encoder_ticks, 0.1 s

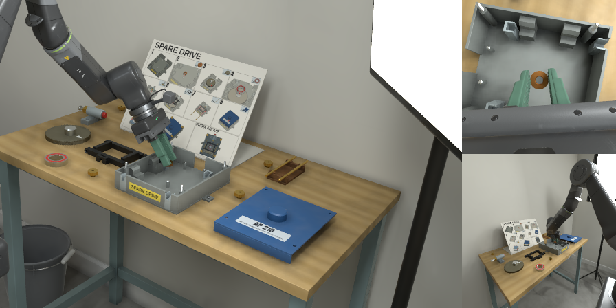R joints 7 43 94 -49 40 -75, 587 -215 81, 15 -51 -85, -96 -27 -1, 24. Torso joints 467. Base. Camera -500 -1038 716, 79 46 -41, 54 -84 9
2124,2537,3118,1495,2507,1194,24,467,0,0,2048

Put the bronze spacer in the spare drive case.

2139,2568,3133,1448,2481,1253,0,467,0,0,2048
